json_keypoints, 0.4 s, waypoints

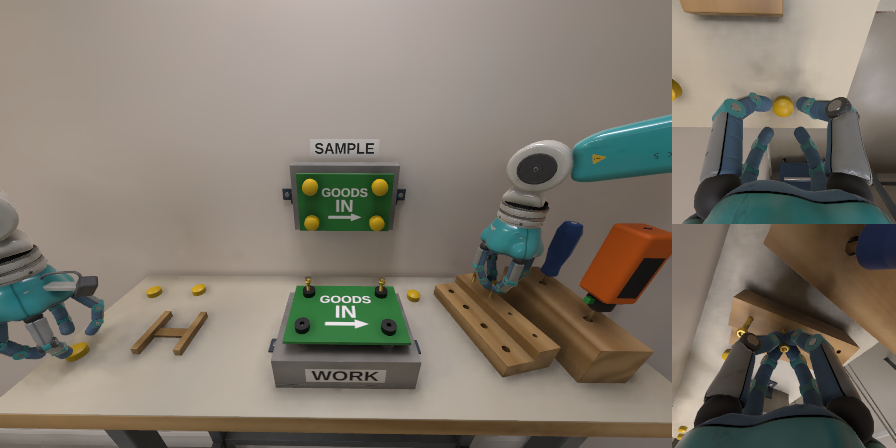R 497 -293 76, 0 0 -100, -98 19 0, 5, tips 0 -9 123, 9 0 124, 0 9 124, -10 0 124. L 411 426 38, 1 0 -100, -71 -70 0, 40, tips 0 27 123, 27 0 123, 0 -27 123, -27 0 123. Base. Head 0 25. Camera 168 0 350, 91 0 -42, 0 -100 0
{"right": {"points": [496.7, -293.0, 196.0, 508.8, -295.2, 76.0, 484.6, -290.7, 76.0], "thumb": [0.0, -9.0, 123.4], "index": [9.0, 0.0, 124.0], "middle": [0.0, 9.0, 124.2], "ring": [-9.6, 0.0, 123.5]}, "left": {"points": [409.5, 426.1, 157.7, 389.2, 404.4, 37.6, 432.1, 446.7, 37.8], "thumb": [0.0, 26.9, 122.9], "index": [26.8, 0.0, 123.3], "middle": [0.0, -26.8, 123.2], "ring": [-26.7, 0.0, 123.4]}, "base": [0.0, 0.0, 0.000], "head": [0.000, 0.436]}

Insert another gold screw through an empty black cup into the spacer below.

{"right": {"points": [497.4, -292.5, 204.5, 506.7, -294.9, 84.5, 486.4, -290.9, 84.6], "thumb": [0.0, -2.7, 121.2], "index": [-0.6, 0.0, 119.5], "middle": [0.0, -1.2, 119.8], "ring": [-0.2, 0.0, 119.6]}, "left": {"points": [410.4, 426.0, 157.8, 389.6, 404.9, 37.8, 431.8, 446.4, 37.8], "thumb": [0.0, 26.9, 123.6], "index": [26.4, 0.0, 123.6], "middle": [0.0, -26.2, 123.5], "ring": [-26.9, 0.0, 123.4]}, "base": [0.1, -0.1, 0.001], "head": [-0.001, 0.436]}
